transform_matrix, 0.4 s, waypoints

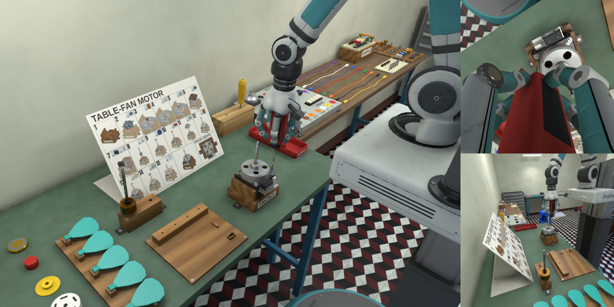R 397 74 227, 1 0 -100, 99 12 1, 41, tips 0 -27 147, 25 -8 146, 16 22 146, -18 25 146, -27 -9 146. Base. Camera -83 823 761, 54 -62 -57, -73 -68 4
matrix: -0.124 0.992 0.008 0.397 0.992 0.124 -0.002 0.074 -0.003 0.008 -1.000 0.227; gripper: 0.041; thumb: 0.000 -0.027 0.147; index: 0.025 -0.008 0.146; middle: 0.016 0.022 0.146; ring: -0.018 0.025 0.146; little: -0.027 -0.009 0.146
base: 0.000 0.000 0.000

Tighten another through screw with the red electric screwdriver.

matrix: -0.124 0.992 -0.003 0.395 0.992 0.124 -0.011 0.074 -0.011 -0.004 -1.000 0.223; gripper: 0.027; thumb: 0.000 0.004 0.127; index: -0.015 0.006 0.114; middle: -0.003 -0.012 0.120; ring: 0.001 -0.007 0.123; little: 0.013 -0.006 0.119
